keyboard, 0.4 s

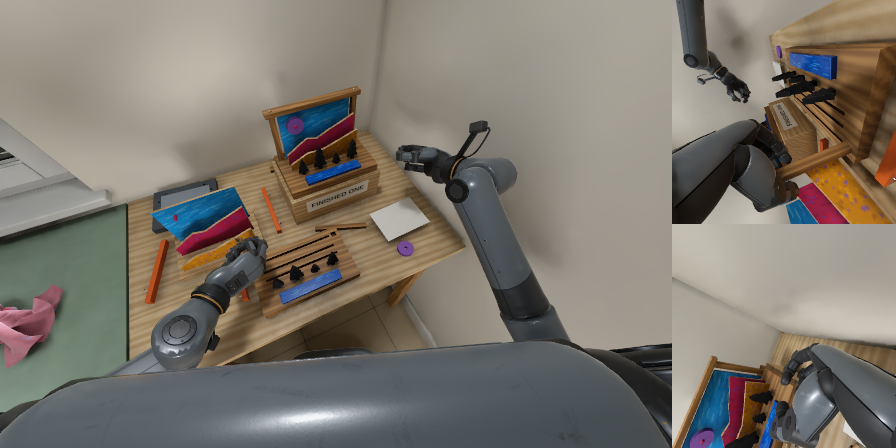R 151 419 476, -92 15 35, 37 56 74, 11, tips 18 27 107, 26 66 109, 6 44 75, -13 40 67. L -213 506 254, -38 40 84, -91 1 -41, 25, tips 17 -26 124, 25 -67 124, 6 -67 124, -13 -40 62. Base. Head -4 57. Camera 638, 0 84 54, 100 0 0

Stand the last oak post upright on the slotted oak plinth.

R> a8 f10 s6 i1 q2 l5 x1 thumb 0 1 0 index 0 -2 -1 middle 0 0 1 ring 0 1 0 L> d7 r9 s17 ring 0 0 3
